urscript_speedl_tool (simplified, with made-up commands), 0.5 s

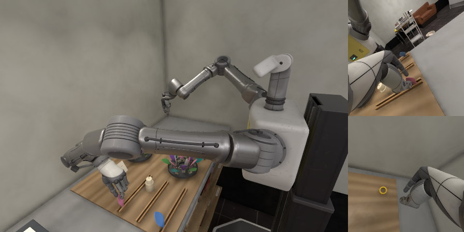R -69 439 1149, 1 100 0, -53 0 85, 7, tips 16 34 135, 16 67 136, 7 48 80, -11 44 71. L -246 563 528, 15 99 -8, -87 17 46, 7, tips 16 -33 134, 17 -67 135, 7 -47 80, -11 -43 71. Base. Camera 641, -1 38 92, 100 3 0

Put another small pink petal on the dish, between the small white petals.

right: speedl(in_tool([0.000, 0.000, 0.000, 0.00, 0.00, 0.00]), a=5)
right: rq_move(237)
right: set_thumb([0.000, 0.000, 0.000])
right: set_index([0.000, 0.000, 0.000])
right: set_middle([0.000, 0.000, 0.000])
right: set_ring([0.000, 0.000, 0.000])
left: speedl(in_tool([0.000, 0.002, 0.014, 0.00, 0.00, 0.00]), a=5)
left: rq_move(238)
left: set_thumb([0.000, 0.000, 0.000])
left: set_index([0.000, 0.000, 0.000])
left: set_middle([0.000, 0.000, 0.000])
left: set_ring([0.000, 0.000, 0.000])
set_base([0.000, 0.000, 0.000])
